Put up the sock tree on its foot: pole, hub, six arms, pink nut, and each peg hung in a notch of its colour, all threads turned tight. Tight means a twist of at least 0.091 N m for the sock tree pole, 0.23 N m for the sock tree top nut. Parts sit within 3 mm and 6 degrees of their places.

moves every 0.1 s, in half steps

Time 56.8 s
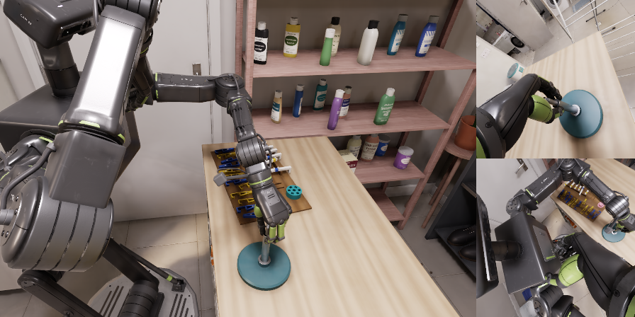C536 R441556385418556512551560561049t515515624i521579625m504579625r488580622l473582610e455561305 L523654377502600499449501586012t516469625i524441625m506442625r490457556l478458551e497595474

L502500502500526500500t498482494i499504499
L502500500500542500500
L502500502500558502500
L502500502500566502500
L500500502500574502500e500522469
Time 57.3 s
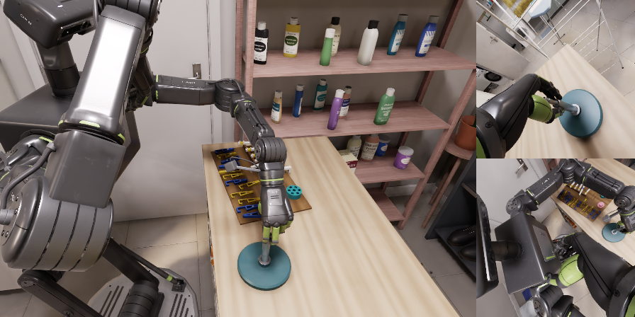C536 R441556385418556512551560561049t515515624i521579625m504579625r488580622l473582610e455561305 L524654378501600500489501599012t517468625i524441625m506441625r490457556l478458551e497598473

L500500502500578500500
L500500502500582500500
L498500500500590502500t497483494
L498500500500590502500
L498500500500578502500
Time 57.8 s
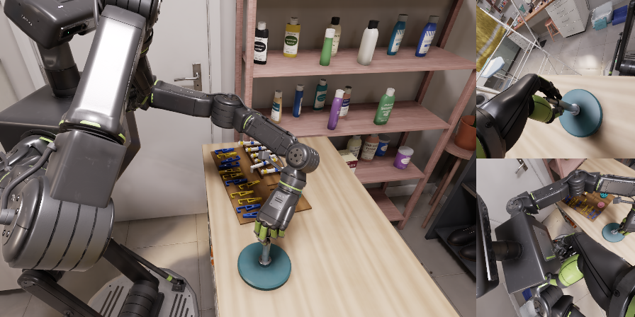C536 R441556385418556512551560561049t515515624i521579625m504579625r488580622l473582610e455561305 L524654378501600499569500573012t517467624i524440625m506441626r490457556l478458551e496603454

L496498501502562502500t496484495m500510496
L496498501500536500500
L496498501500514500500
hold
hold
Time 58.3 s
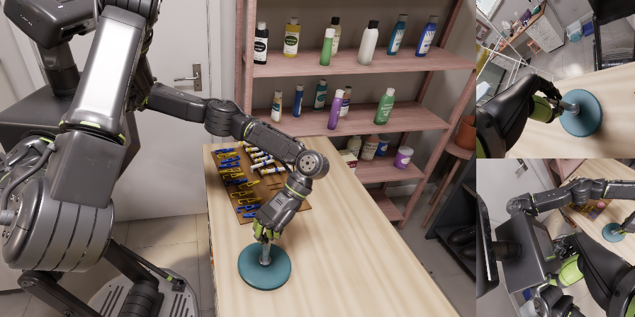C536 R441556385418556512551560561049t515515624i521579625m504579625r488580622l473582610e455561305 L524654378501600499584500555012t516467624i524440625m506440626r490457556l478458551e492600439

Lt497488496i499504498m500508496
L498500498502498502500t499496499i500501500m500503499
Lt500501500i500499500m500499500
L498500498502494500500t500503500i500497500m500497500
L498500500500476500500t499505500i500495500m500495500e516502542
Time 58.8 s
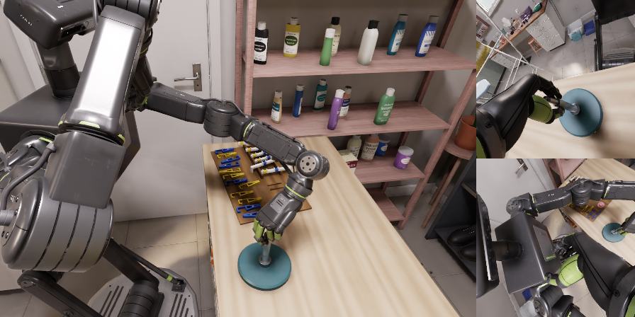C536 R441556384418556512551560561049t515515624i521579625m504579625r488580622l473582610e455561305 L524654377501600500581499559017t517470625i524437625m507438626r490457556l478458551e492600438

L496498503500454500500t499507500i499493500m500492500r500502504l501502502
L495498505500436500500t499505500m500494500r500501504l500501503
L495498505498420500500t499502500i500497500r500502507l501502506
L496496503498414500500t499499500l500501503e510498592
L496496501498416500500i500501500r500500504e507474570
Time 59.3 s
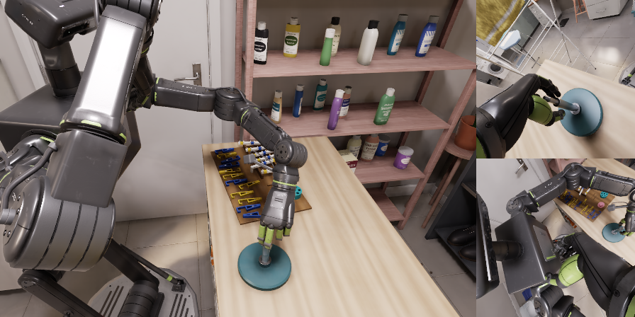C536 R441556385418556512551560561049t515515624i521579625m504579625r488580622l473582610e455561305 L525654377502600500526499597028t515475625i524432625m507431626r490459563l478460556e497601464

L496496499498420500500m500501500r500500502l500500502
L498498498498428500500r500500502e501454536
L498498500498434500500
L498496500498436500500r500500502l500500502
Re502504500 L496498501498434500500e500496502
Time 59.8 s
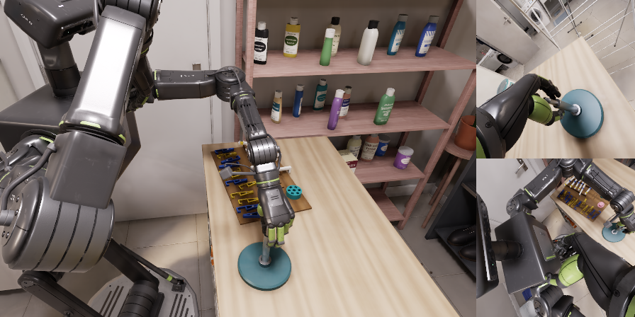C536 R441556385418556512551560561049t515515624i521579625m504579625r488580622l473582610e455561305 L524654377502600500467501595027t515474625i523432625m507432626r490459565l478460558e498589473

L496498501498432500500e498540500
L500498502498426500500l501501501e498560490
L500498502500416500500
L500498502500406500500
L498496500500400498500
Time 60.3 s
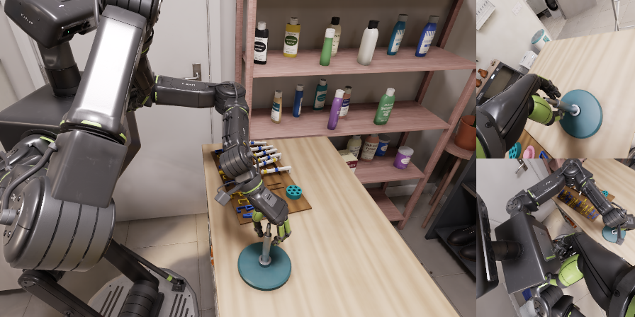C536 R441556385418556512551560561049t515515624i521579625m504579625r488580622l473582610e455561305 L524654377501600499412501547027t515474625i523432625m507432626r490459566l479461560e497598467

L498496500500400500500
L498498502500400500500e489506411
L496498503500400500500
L496496503500400502500e476508409
L497498505500402502500
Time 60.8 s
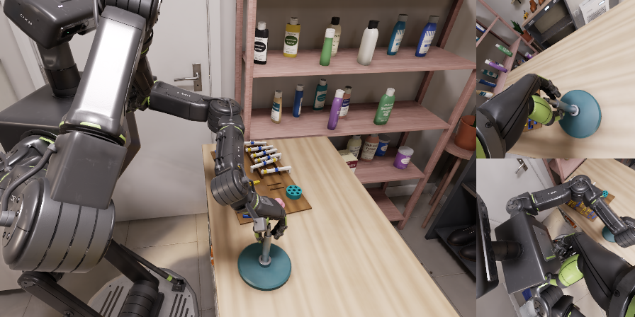C536 R441556385418556512551560561049t515515624i521579625m504579625r488580622l473582610e455561305 L524654377501600499415500447027t515474625i523432625m507432626r490459566l479461560e494601444

L497498505502412502500e469492416
L494498503502428502500
L496496503500456500500
hold
hold
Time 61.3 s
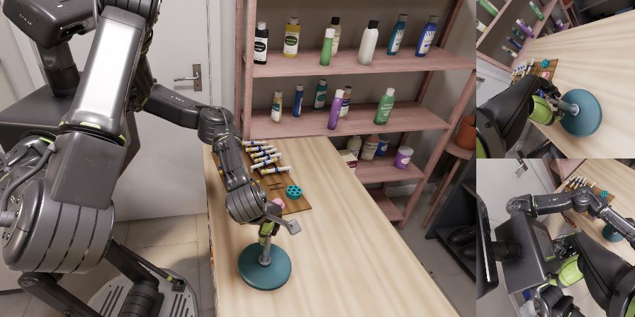C536 R441556385418556512551560561049t515515624i521579625m504579625r488580622l473582610e455561305 L524654377501600500446500416027t515474625i523432625m507432626r490459566l479461560e488601430

L499498504t500494500i500504500m500506500
L499496504500502498500i500505500
Lt500494499m500506499
Lt500499499i500505500m500506499
Li500505500m500506500
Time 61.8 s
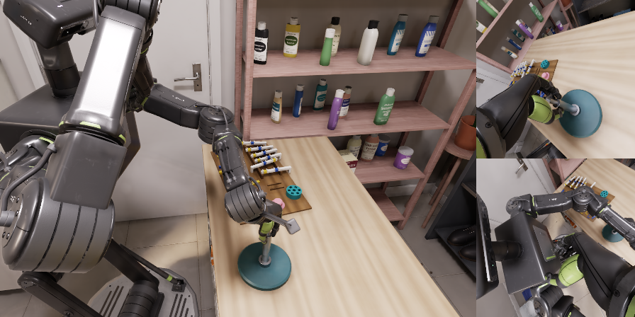C536 R441556384418556512551560561049t515515624i521579625m504579625r488580622l473582610e455561305 L524654378501600500446500416016t515470624i523438625m507440626r490459566l479461560e489601430

L499498504500506500500i500505500m500501500
L498498502500532500500t500500501
L498498500500560500500t501493499i500502499m499503498r500500499l500499499e524486548
L498498500500584500500t501488497i499504498m499506497r500500497l500500498
L498498500500600500500t501488496l501500497
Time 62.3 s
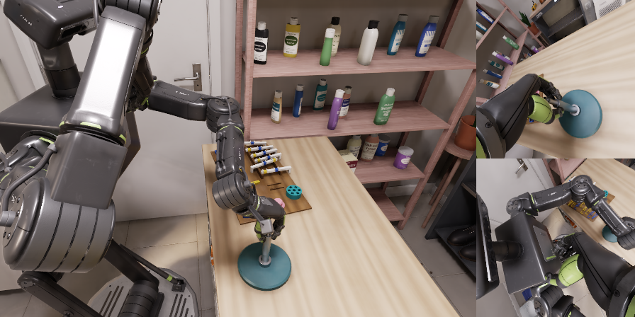C536 R441556385418556512551560561049t515515624i521579625m504579625r488580622l473582610e455561305 L524654377501600500411501454013t515469624i524440625m506441625r490459565l479461558e493599441

L500498502500606498500i499505498m500506498r500500497l501500497e526478593
L500498502500608498500t500488496i499506498m500507498r500500497
L500498500502606500500t500486496i499506498l500500497
L500500500502606500500t500485495i499507498r500500497e506488582
L500500502500598500500m500506497r500500497l500500498
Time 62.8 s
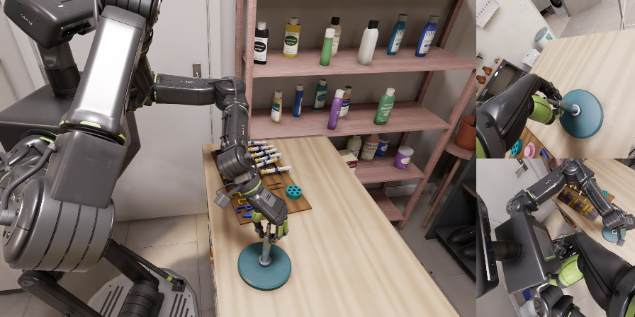C536 R441556385418556512551560561049t515515624i521579625m504579625r488580622l473582610e455561305 L524654377502600500414502552013t516469624i524441625m506442625r490460560l479461554e498594465

L500500502500590500500i499506498l500499498e499486555
L500500502500582502500r500499497l500499498
L500500502500574502500
L500500502500568502500
L500500502500566502500t499486496r499499498l500499499
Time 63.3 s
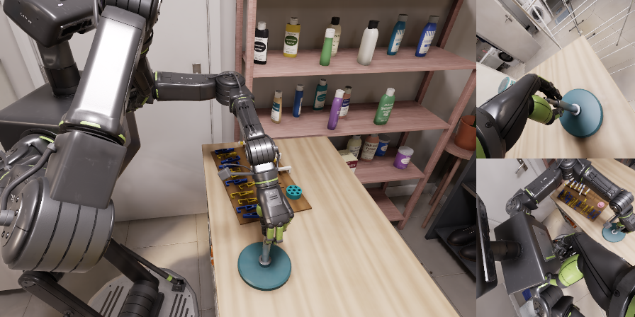C536 R441556385418556512551560561049t515515624i521579625m504579625r488580622l473582610e455561305 L524654377502600500471500596012t516469624i524441625m506442625r491459557l479460552e497593474

L500500502500566502500
L500500502500568502500e501526471
L500498502500574502500
L501498504500582502500
L501498504500588502500
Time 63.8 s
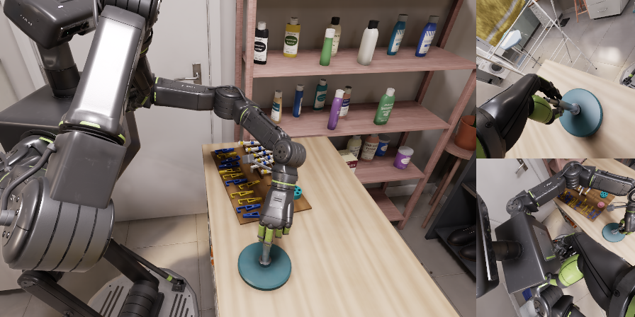C536 R441556385418556512551560561049t515515624i521579625m504579625r488580622l473582610e455561305 L524654378502600500541500591012t516468624i524440625m506441625r490458556l478459551e497601465

L498498502500586502500
L498498502500576502500
L496498503500548502500
hold
L496498503502504502500
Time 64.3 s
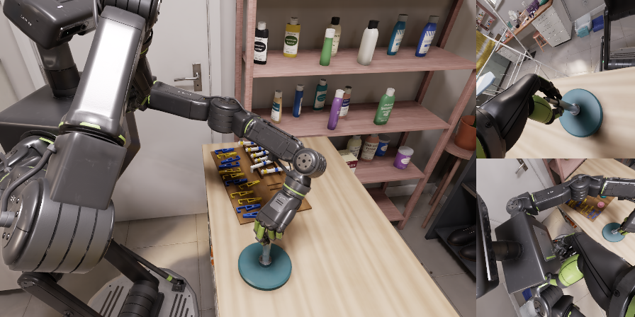C536 R441556384418556512551560561049t515515624i521579625m504579625r488580622l473582610e455561305 L524654378501600499577500564013t516468624i524440625m506441625r490458556l478459551e494601445

hold
Lt497487495i499508497r500499500l500499500
Lt498489497i499507498m500506498
Lt499495499i499503499m500503499
L499496504500498500500t501500500i500499500m500499500r500501500l500501500
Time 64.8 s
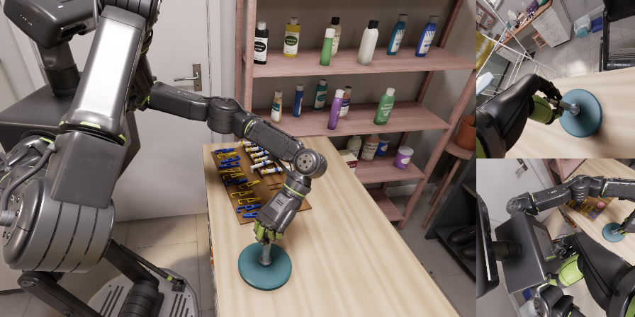C536 R441556385418556512551560561049t515515624i521579625m504579625r488580622l473582610e455561305 L524654378501600500577500563013t515469624i524440625m506441625r490457556l478458551e494601444

Lt501502500i500497500m500497500
L499498504500496500500t500504500i500495500m500495500
L498498502502476500500t500506500i499493500m500492500r500501502l501500501e508498531
L498498502500450500500t499504500i499494500r500501506l501501506
L497498505500426500500i500497500m500496500r500501506e515500599
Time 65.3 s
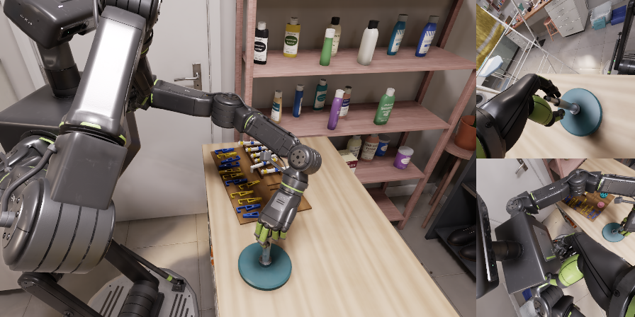C536 R441556384418556512551560561049t515515624i521579625m504579625r488580622l473582610e455561305 L525654378501600501563499577027t516474624i523433625m506433625r490459558l478459553e496601452

L496498503498410498500l500501503
L496496501498412498500r500500502l500500502e506472582
L496496501498422498500r500500502l500500502
L498498500498428500500r500500502e501448535
L498498498496432501500r500500502
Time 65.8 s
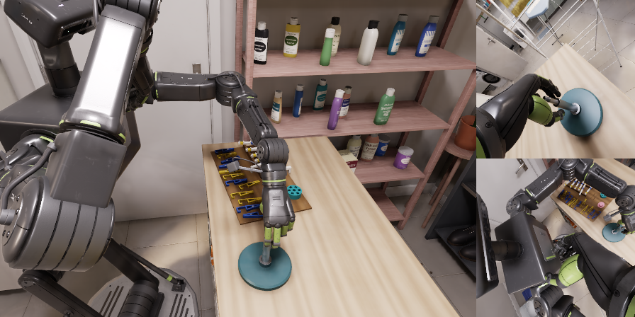C536 R441556385418556512551560561049t515515624i521579625m504579625r488580622l473582610e455561305 L525654378502600500485500599028t515475624i524432625m506432625r490460564l478460558e498592472

L498496498498436500500r500500502l501500501
L496500501500438500500e499478496
L496498501500434500500e501522496
Re503502504 L498498502498426500500l500501501e501558496
L501496504498418498500e500556480
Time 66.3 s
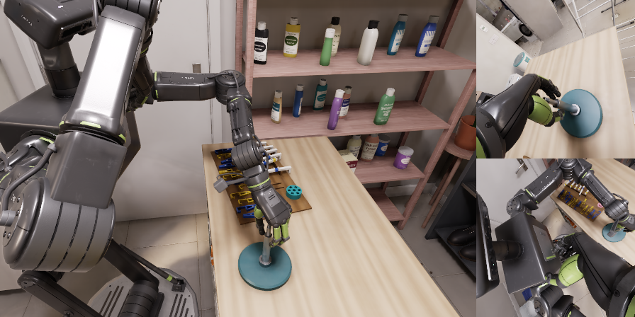C536 R441556385418556512551560561049t515515624i521579625m504579625r488580622l473582610e455561305 L524654378501600500429501570028t515475624i524432625m506432625r490460566l479461560e498591472

L500498502498410498500
L500496500498402498500
L498498500500400500500e496506415
L496498501500400500500
L496496503500400502500
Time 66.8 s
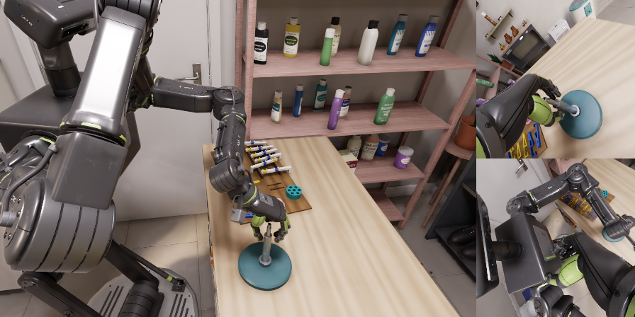C536 R441556384418556512551560561049t515515624i521579625m504579625r488580622l473582610e455561305 L524654377502600499401502485028t515475624i524432625m506432625r490460566l478461560e497597454

L496496503500400502500
L496500503500400502500e471504404
L496500503500404502500
L496496503500416500500
L494498503500436500500
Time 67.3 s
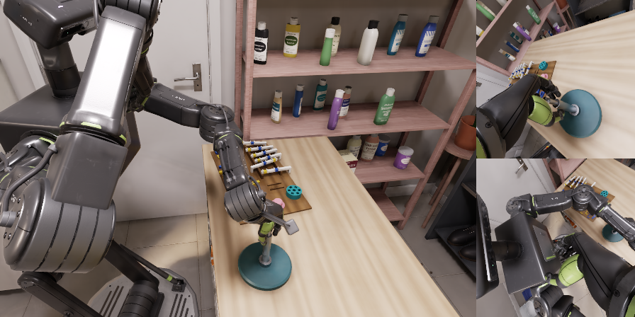C536 R441556384418556512551560561049t515515624i521579625m504579625r488580622l473582610e455561305 L524654378501600499448500415028t515475624i524432625m506432625r490460566l478461560e489600431

L497498505500466500500
hold
hold
hold
L498498500t500496500i500505500m500505500
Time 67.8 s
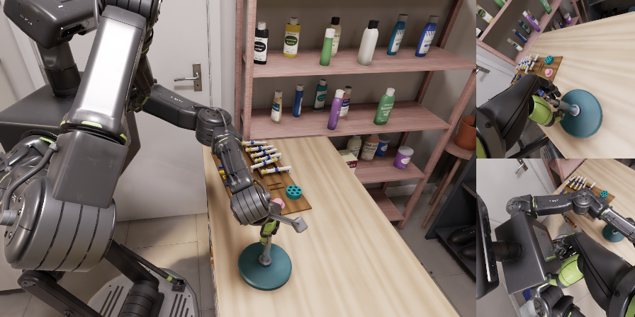C536 R441556385418556512551560561049t515515624i521579625m504579625r488580622l473582610e455561305 L524654378501600500456500410028t515475624i524432625m506432625r490460566l478461560e487601428

L498498498500502500500
Lt500496500i500505500m500505500
Lt500497500i500505500m500505500
L499498504500502500500t500497500i500505500m500505500
L499498504500506500500t500497500i500505500m500506500
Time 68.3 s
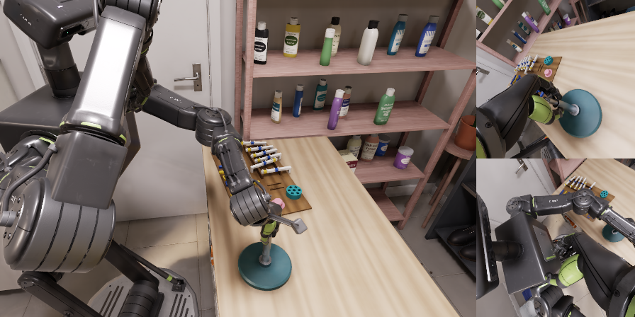C536 R441556385418556512551560561049t515515624i521579625m504579625r488580622l473582610e455561305 L524654378501600500454500411016t515470624i524440626m506439626r490460566l478461560e487601427

L498498502500528500500t500501500i500502500m500501499
L498498500500556500500t500494498i499503499m500503498r500500499l500500499e525488544
L498498500500578500500t501488497i499505498m499505497r500500497l501500497
L498498502500592500500t501484495i498507497m499508496
L498498502500598500500t501486496r500500497l501499497
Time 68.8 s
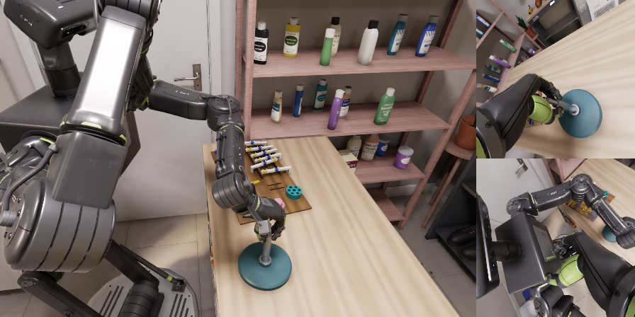C536 R441556385418556512551560561049t515515624i521579625m504579625r488580622l473582610e455561305 L524654377501600500409501459013t516468624i524441625m506440625r490460563l479461557e494598442

L498498502500598500500t501486495i499508497m500508497r500500497l501499497e522502592
L498498502500598500500t501486496
L500500502500598500500t500486496r500500497l500500498
L500500500500598500500i498507498r500500497l500500498e505494580
L500500500500598500500
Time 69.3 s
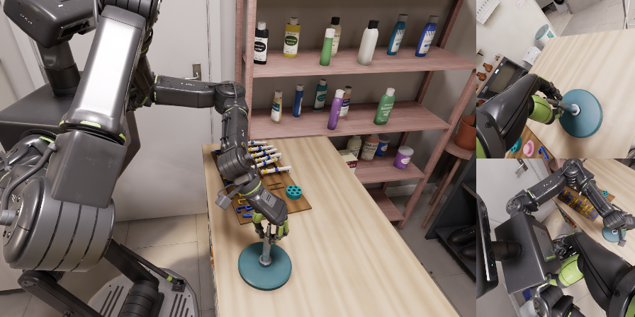C536 R441556385418556512551560561049t515515624i521579625m504579625r488580622l473582610e455561305 L524654377501600501413501549012t516469624i524441625m506441625r490460559l479460554e498597465

L500500500500592500500t500485495r500499497l500499498
L500500502500582500500e499490537
L500500502500576500500
L500500502500572502500m500506498r499499499l500499499
L500500502500568502500
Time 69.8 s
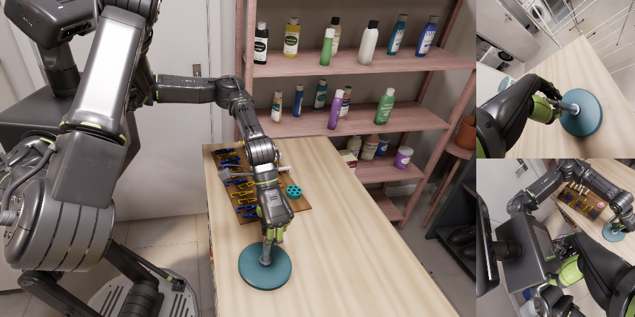C536 R441556385418556512551560561049t515515624i521579625m504579625r488580622l473582610e455561305 L524655377502600501471500596012t516469624i524441625m506441625r490459557l478459552e497596474

L500500502500570502500
L500500502500574502500r500498499e499528465
L500500502500576502500
L500500502500586502500
L500500502501592504500t498486496
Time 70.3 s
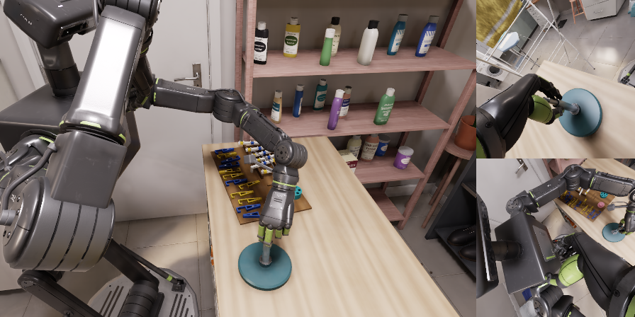C536 R441556385418556512551560561049t515515624i521579625m504579625r488580622l473582610e455561305 L524655378502600500544499590012t517468624i524440626m506441625r490457556l478459551e497603464

L500500500501586504500
L498498500500572502500
L496498501500542502500
hold
Lt497486496i498509497
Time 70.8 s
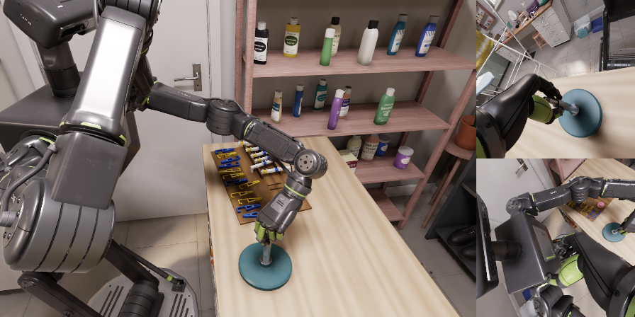C536 R441556385418556512551560561049t515515624i521579625m504579625r488580622l473582610e455561305 L525655378500600500577500563012t517468624i524440626m506441625r490457556l478459551e493602443

hold
Lt497490497i499506498m500505498
Lt499497499i500502499m500502499
L498498500t501501500i500499500m500499500
Lt501503500i500497500m500497500
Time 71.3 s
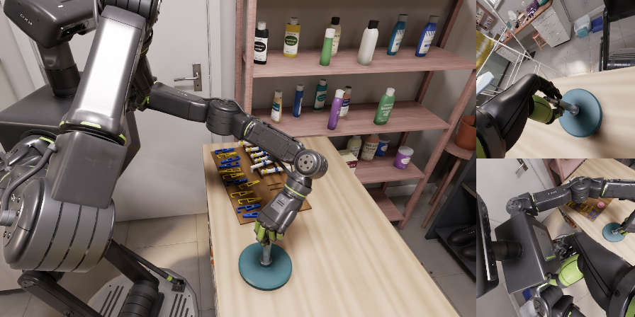C536 R441556385418556512551560561049t515515624i521579625m504579625r488580622l473582610e455561305 L525655377500600500577500563015t517469624i524439626m506440626r490457556l478459551e493602442

L498498500500494500500t500505500i500495500m500495500
L496500501502470500500t499507500i499492500m500492500r500502504l500501502e512500549
L496500503502442500500t498504500i499494500m500494500r500501503l501502505
L497496507500422500500t498501500i500497500r500502507l500501504
L495496505498412500500t499499500r500500504e510492602
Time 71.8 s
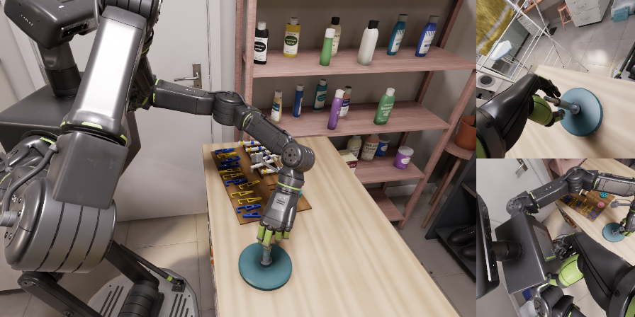C536 R441556385418556512551560561049t515515624i521579625m504579625r488580622l473582610e455561305 L525655377501600501540498592028t515475624i524431626m506432626r490459561l478460555e497602459

L494498503498412500500i500501500l500500502
L496498501498422498500r500500502e504466552
L498496498498428498500r500500502
L498496498498430500500r500500502l500500502
Re500502500 L498498500498434500500r500500502e501480506
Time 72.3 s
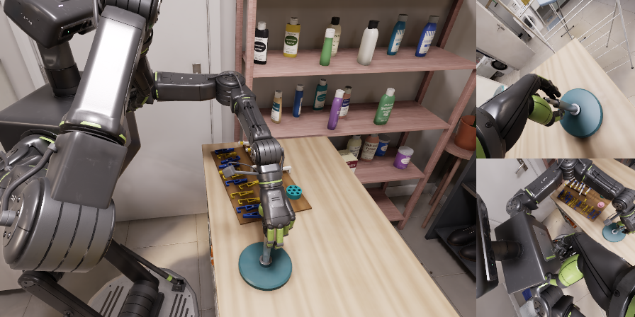C536 R441556385418556512551560561049t515515624i521579625m504579625r488580622l473582610e455561305 L525655377501600501470500595027t515474624i523432626m506432626r490459564l478460558e498592473

Re500502500 L498498500498434500500e500512502
L496500503500430500500r500501501l501500501e498544492
L498498502500414498500r500501501e497554476
L500496502498400498500
L500496500498394498500l500501501
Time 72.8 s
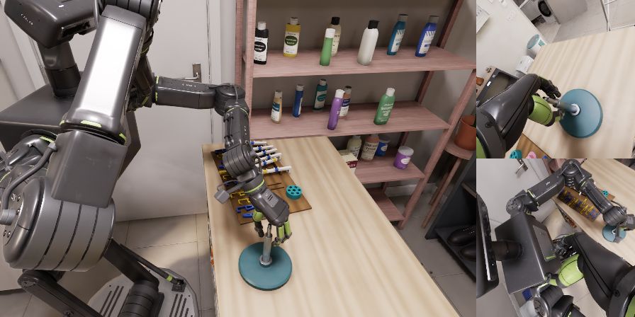C536 R441556385418556512551560561049t515515624i521579625m504579625r488580622l473582610e455561305 L525655377501600499411501546027t515474624i523432626m506432626r490460566l479460559e497600469

L498496500500392500500e495510413
L496498501500392500500e491496402
L498498502500392500500
L499496504502390500500
L495498505502394502500e468500400
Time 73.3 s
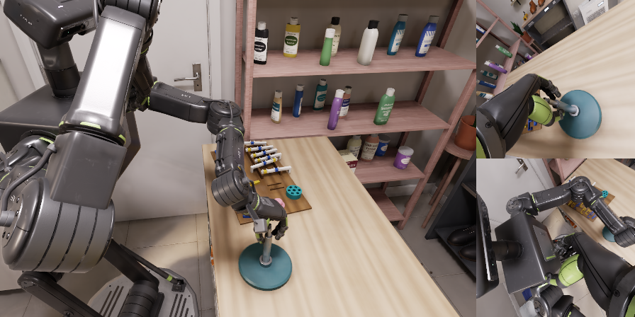C536 R441556384418556512551560561049t515515624i521579625m504579625r488580622l473582610e455561305 L525655377501600499415501447027t515474624i523432626m506432626r490460566l478461560e494603444

L494498503500406502500e468486410
L496496503500426500500
L496498503500460500500e482494459
L497498505500488500500
L499498504500498500500
